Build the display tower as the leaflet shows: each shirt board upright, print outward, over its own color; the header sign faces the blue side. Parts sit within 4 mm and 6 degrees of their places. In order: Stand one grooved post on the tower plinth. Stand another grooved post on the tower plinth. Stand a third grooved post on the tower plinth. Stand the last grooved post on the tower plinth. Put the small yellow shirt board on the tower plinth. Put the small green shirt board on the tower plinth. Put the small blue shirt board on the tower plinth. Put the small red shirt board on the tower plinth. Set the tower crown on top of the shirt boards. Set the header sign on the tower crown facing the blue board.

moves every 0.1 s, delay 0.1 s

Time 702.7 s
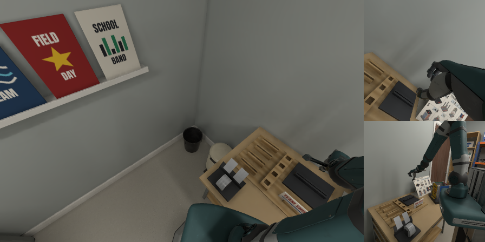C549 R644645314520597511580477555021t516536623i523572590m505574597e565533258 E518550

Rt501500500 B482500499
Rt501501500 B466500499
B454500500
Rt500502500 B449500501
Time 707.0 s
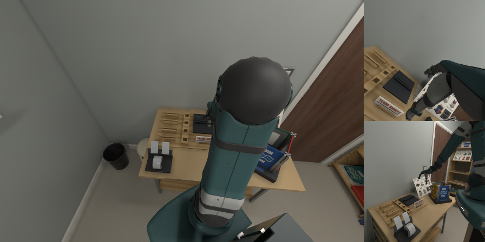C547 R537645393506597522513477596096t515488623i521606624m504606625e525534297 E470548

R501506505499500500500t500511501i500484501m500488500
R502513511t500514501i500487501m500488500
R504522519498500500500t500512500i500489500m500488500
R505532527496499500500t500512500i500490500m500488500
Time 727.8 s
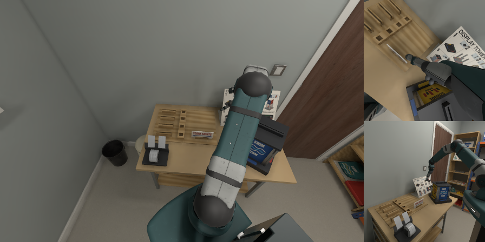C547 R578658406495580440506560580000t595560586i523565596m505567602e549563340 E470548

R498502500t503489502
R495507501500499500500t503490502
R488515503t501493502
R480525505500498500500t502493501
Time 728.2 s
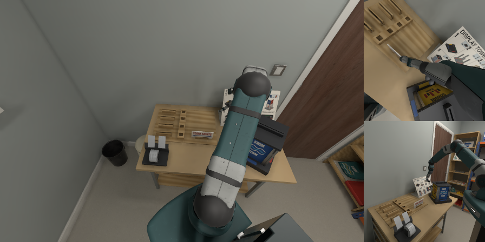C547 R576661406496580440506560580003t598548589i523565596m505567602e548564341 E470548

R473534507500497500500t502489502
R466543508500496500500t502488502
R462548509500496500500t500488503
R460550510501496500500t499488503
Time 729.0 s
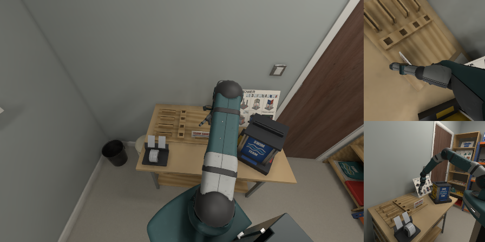C547 R546698414502579439497561579029t599522594i523565596m505567602e537582356 E470548

R475527506501499500500t498489501
R483518503501499500500t497490502
R491510502t498489500
Rt500487498
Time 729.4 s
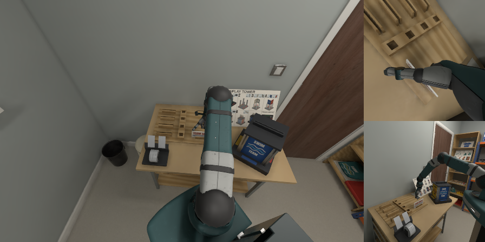C547 R538707415503580440496560580042t596509596i523565596m505567602e533588359 E470548

R499500500t499486497
Rt499489499
Rt495493503
Rt492495506
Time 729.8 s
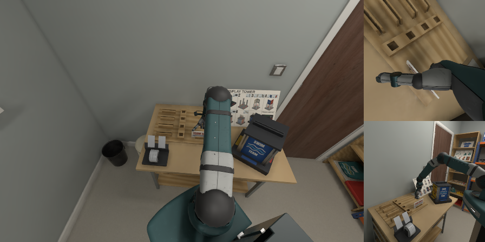C547 R538707415503580440496560580056t594495594i523565596m505567602e532588359 E470548

Rt494497505
Rt494498505
Rt492498506
hold
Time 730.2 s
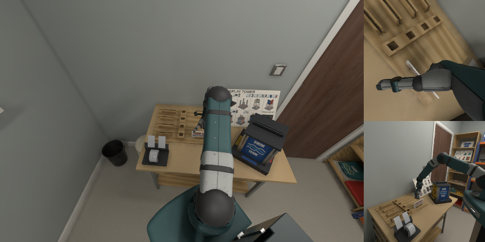C547 R538707415503580440496560580060t585491601i523565596m505567602e533588359 E470548

Rt494499504
Rt493498504
Rt492498505
Rt490498505
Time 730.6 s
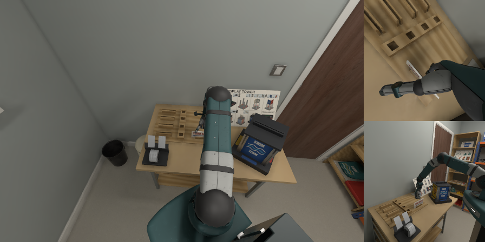C547 R538707415503580440496560580062t576489607i523565596m505567602e533588359 E470548

Rt490498505
Rt492499504
Rt491501505
Rt490500505
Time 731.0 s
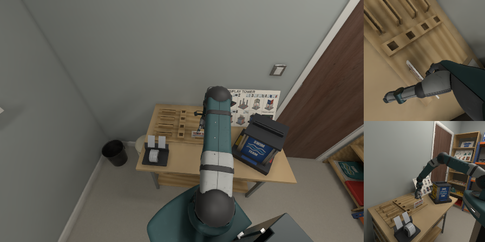C547 R538707415503580440496560580063t565488613i523565596m505567602e533588359 E470548

Rt490499504
Rt490498503
Rt492499502
Rt492501502
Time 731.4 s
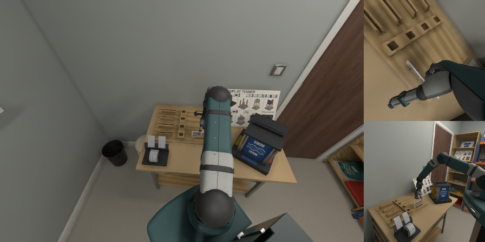C547 R538707415503580440496560580064t552487618i523565596m505567602e532588359 E470548

Rt491509505
Rt489517506
Rt488517506
Rt490513503
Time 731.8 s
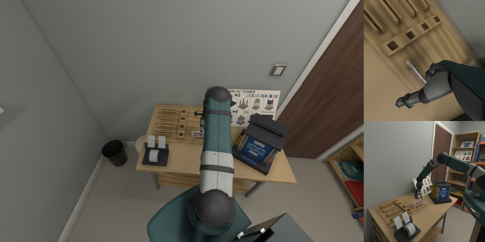C547 R538707415503580440496560580050t540501624i523565596m505567602e532588359 E470548

Rt490510502
Rt491508501
Rt491508500
Rt491507500
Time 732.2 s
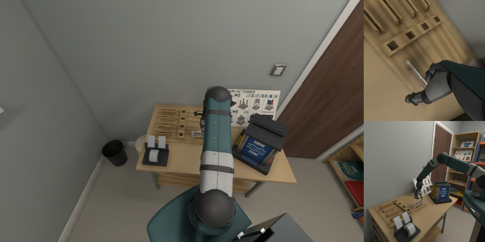C547 R538707415503580440496560580039t528512626i523565596m505567602e532588359 E470548

Rt492507499
Rt492507499
Rt493506499
Rt495504499
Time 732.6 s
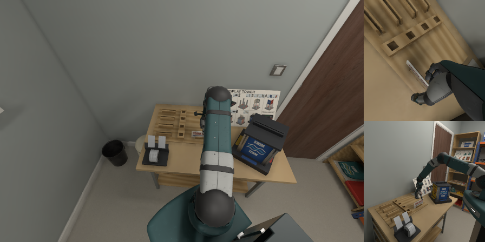C547 R538707415503580440496560580031t518520625i523565596m505567602e533588359 E470548

R500501500499500500500
R501504501497500500500
R501508502494501501500
R501514504492501501500
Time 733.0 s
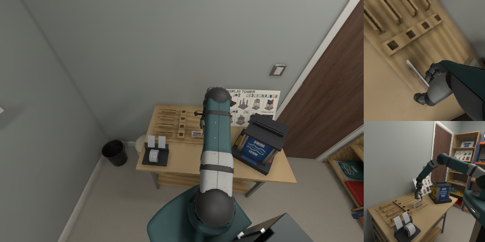C547 R538709416502577437496563577028t515523624i523565596m505567602e533592361 E470548

R501520503492501501500
R501524502
R500524500
R500522499
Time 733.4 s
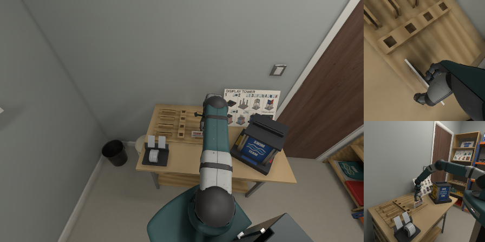C547 R538718416501572431496569572028t515523624i523565596m505567602e533604363 E470548

R500519499
R500514499
R500509498
hold
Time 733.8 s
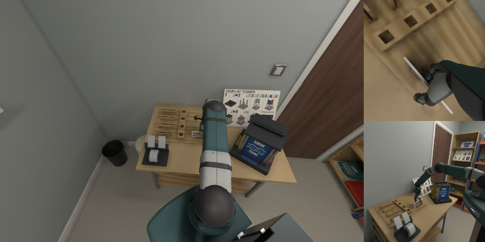C547 R538724416501573431496569573028t515523624i523565596m505567602e533609364 E470548

hold
hold
Rt499507500
Rt500513498
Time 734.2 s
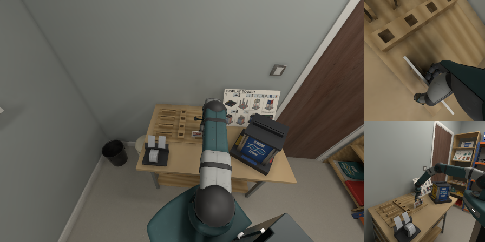C547 R538724416501573431496569573027t515524625i523565596m505567602e533609364 E470548

Rt501517496
Rt502516495
Rt503516494
Rt503515493
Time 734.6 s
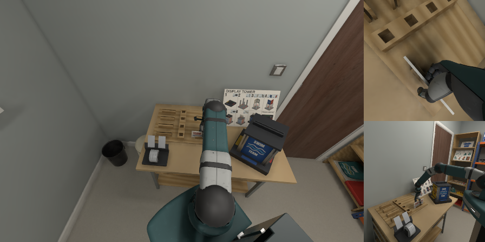C547 R538724416501573431496569573008t517543620i523565596m505567602e533609364 E470548

Rt503514492
Rt503514491
Rt502513491
hold
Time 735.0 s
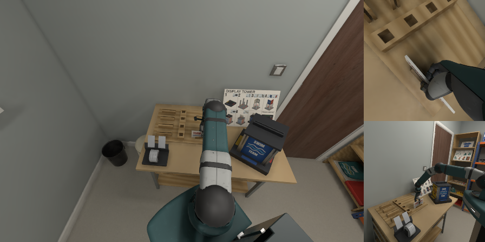C547 R538724416501573431496569573000t519555613i523566596m505568601e533609364 E470548

hold
R500495499501500500500t502509494
R500488498502500500500t501509494
R500476497504500499500t500509494
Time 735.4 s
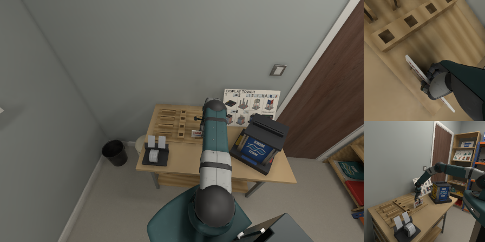C547 R538722415501574433496567574000t519556613i523567596m504569601e533605363 E470548

R500467496506500499500
R505459496506500499500
R511456495
R521452494
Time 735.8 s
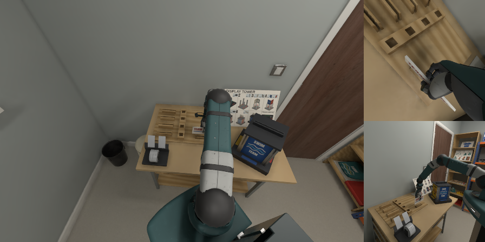C547 R541706414502579438497562579000t519556613i523567596m504569601e534588359 E470548

R529450493498500501500
R534448492497500501500
R535448491496500501500
R536449491496501501500
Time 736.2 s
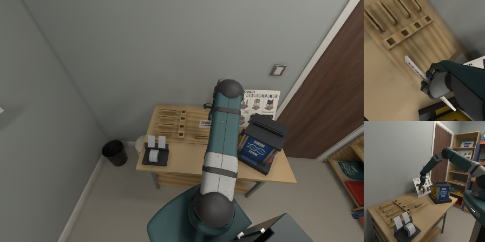C547 R554685411501577437497563577000t519556613i523567596m504569601e540575352 E470548

R537450491496502501500
R539453490497503501500
R542456488498506501500
R545461486499509500500
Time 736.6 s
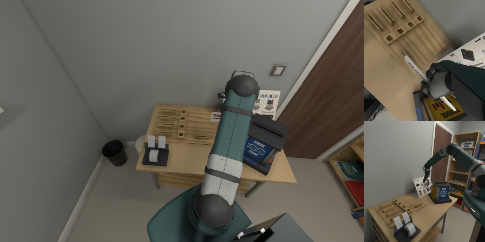C547 R570665406497575434500566575000t519556613i523567596m504569601e547567344 E470548

R548466485501512500500
R551474483502516499500
R554481482503518498500
R556489482503516498500
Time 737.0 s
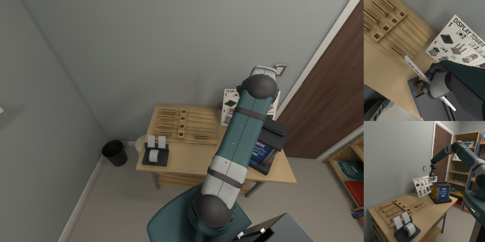C547 R591653399484577438517564575000t519556613i523567596m504569601e556564337 E470548

R556495482502514498500
R556501482502511499500
R555504483502508499500
R548505485501506499500
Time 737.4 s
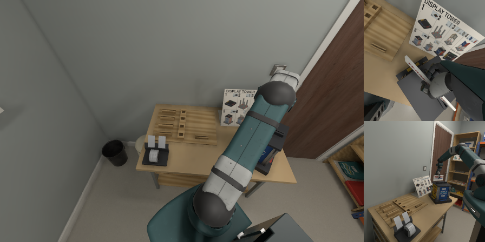C547 R615653392475579444531561573000t519556613i523567596m504569601e567568333 E470548

R539505488501504499500
R527504492501502499500
R516503495
R507502498
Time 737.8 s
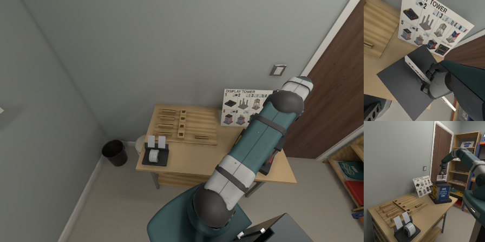C547 R627654388474580446535560572000t519556613i523567596m504569601e574574332 E470548

hold
hold
hold
R499499500500501500500
hold
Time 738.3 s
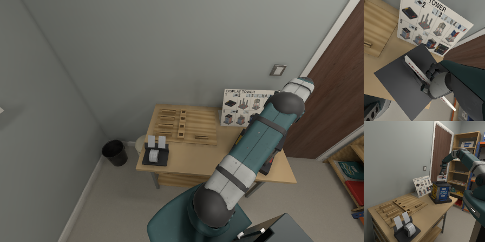C547 R628655388474580446535560572000t519556613i523567596m504569601e574575332 E470548

R500500500
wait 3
R498501500500502500500
R496503499500504500500
R495505499500506500500
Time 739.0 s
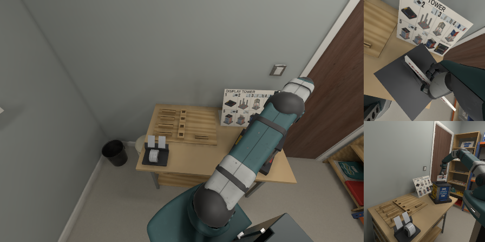C547 R627655388472580447537560571000t519556613i523567596m504569601e574574332 E470548

R495506500500506500500
R496505500500504500500
R498504500500502500500
R500503500
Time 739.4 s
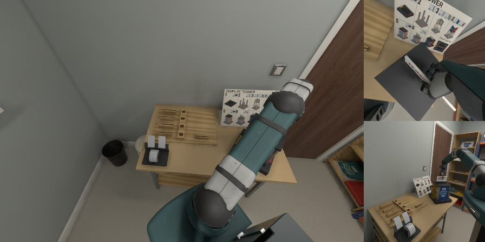C547 R625657388469580449542560568000t519556613i523567596m504569601e573573332 E470548

R500504500
R500505500
R499506500
R499506500
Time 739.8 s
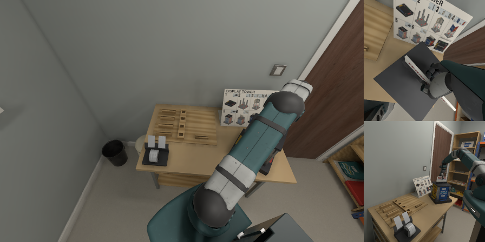C547 R625659388468580449542560568000t519556613i523567596m504569601e574574332 E470548

R500506500
hold
R500501500
hold
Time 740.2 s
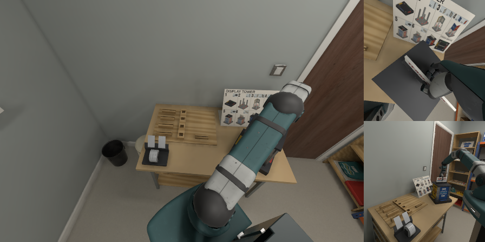C547 R625661388468580449542560568000t518556613i523567596m504569601e574575333 E470548

hold
R500502500
R501505500
R501506500
R500505500
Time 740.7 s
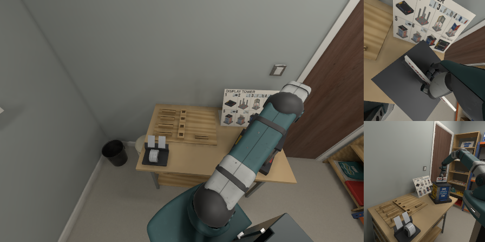C547 R626662388468580449542560568000t518556613i523567596m504569601e574576333 E470548

R500504500
hold
R500500500
hold
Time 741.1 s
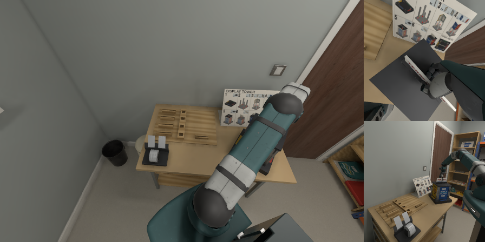C547 R626664388468580449542560568000t518556613i523567596m504569601e574576333 E470548

Rt503489506i500499500m500499500
Rt502487506
Rt500485507
Rt500487505i500501500m500501500
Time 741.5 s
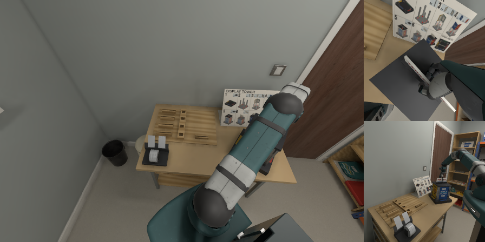C547 R626663388468580449542560568007t520545619i523566596m504568601e574576333 E470548

Rt499489503
Rt497491502
Rt496493502
Rt497494502
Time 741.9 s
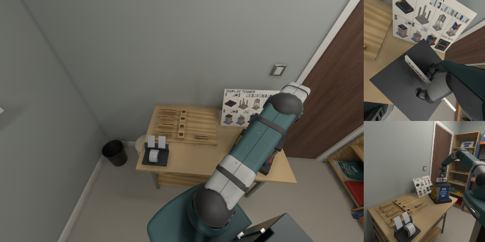C547 R626663388468580449542560568020t517533623i523567596m504569601e574576333 E470548

Rt498496502
hold
hold
R500495501
R501489502
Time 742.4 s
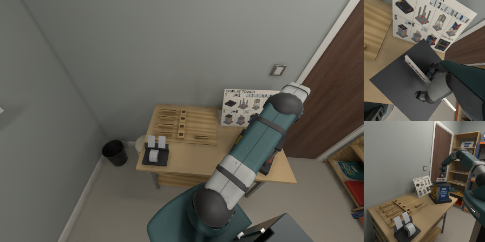C547 R626663388468580449542560568024t516529625i523567596m504569601e574576333 E470548

R501477502
R499466500
R495454500501500499500
R486451499502499498500
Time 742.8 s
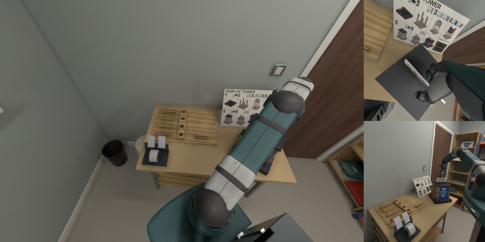C547 R625650389469580449542560568024t516529625i523567596m504569601e572571331 E470548

R467461497504496496500
R449477494506494494500
R439487493508494493500
R437491493509494493500
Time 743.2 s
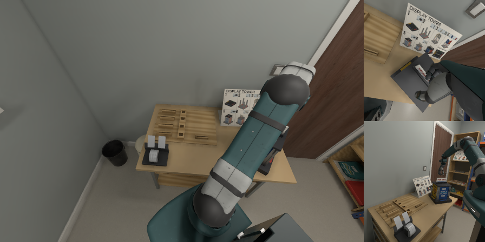C547 R607638387479587455541550576024t516529625i523567596m504569601e556551321 E470548

R437494493509493494500
R437495493509493495500
R437494493509493495500
R436494494510493496500
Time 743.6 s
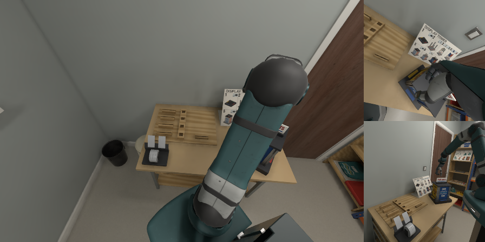C547 R582636384491594466536535586024t516529625i523567596m504569601e538538307 E470548

R437495494510494497500
R439495494510494498500
R446495495509494499500
R456496497508495500500
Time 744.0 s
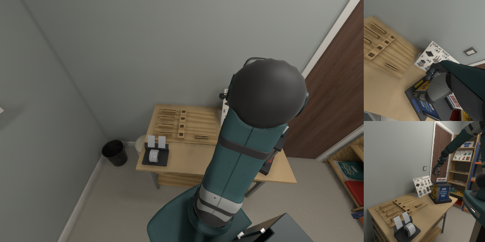C547 R558634382498598480529520594024t516529625i523567596m504569601e527533292 E470548

R469498499505497500500
R480499500503498501500
R489500501
R495500501
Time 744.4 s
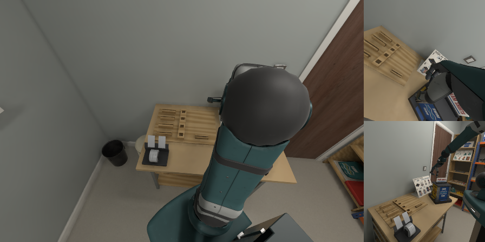C547 R549633381498599486526514596024t516529625i523567596m504569601e524532287 E470548

hold
hold
hold
Rt499496501i500502509m500501502
Rt499484502i499512524m500508511
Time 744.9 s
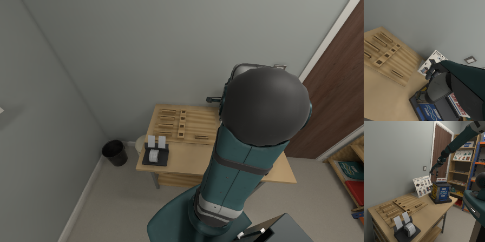C547 R549633381498599485526515596024t515529625i523567596m504569601e524532287 E470548

Rt499470501i499531527m500521520
Rt500466498i499534517m500528519
Rt501475497i499521505m500526511
Rt501486497
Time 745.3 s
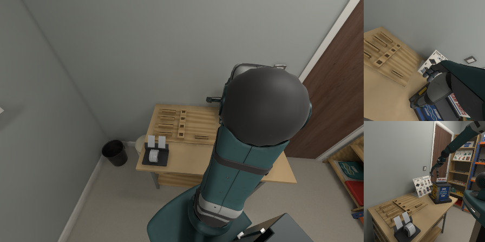C547 R549633381498599485526515596085t515497626i522601625m504593623e524532287 E470548

Ri500503499m500508501
Ri500503499m500504500
hold
hold
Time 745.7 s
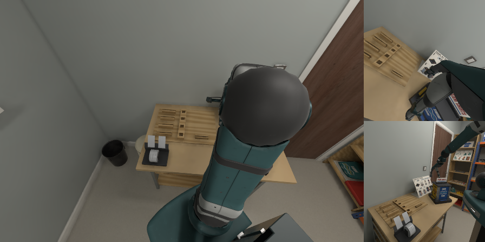C547 R549633381498599485526515596096t515488623i521605624m504605625e524532287 E470548

hold
hold
hold
hold
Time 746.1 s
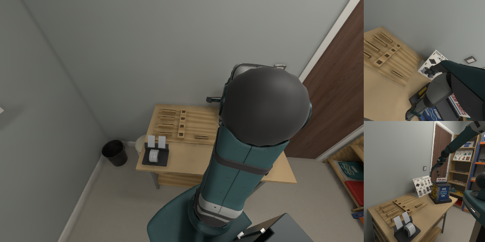C547 R549633381498599485526515596096t516488623i521606624m504606625e524532287 E470548

hold
hold
hold
hold
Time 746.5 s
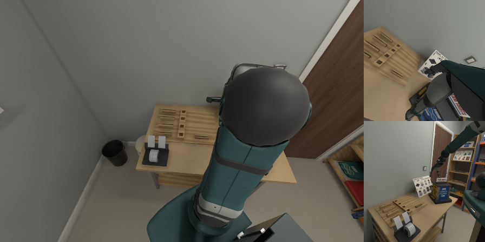C547 R549633381498599485526515596096t516488623i521606624m504606625e524532287 E470548

done
